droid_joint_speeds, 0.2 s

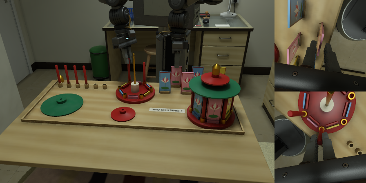R joints 101 14 -101 105 -68 4 -68, 497 -40 148, 7 19 -98, 94 -35 0, 11. L joints 115 22 -124 127 -57 5 115, 419 176 130, 0 0 -100, -96 -27 0, 18. Torso joints 695. Base. Camera 1472 455 595, -79 -37 -49, -40 91 -4

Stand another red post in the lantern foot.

[-0.04, -0.02, -0.02, -0.02, 0.02, -0.03, -0.01, 1.00, -0.06, -0.01, -0.02, -0.03, 0.01, -0.06, -0.02, 0.84, 0.000, 0.000, 0.000, 0.00]
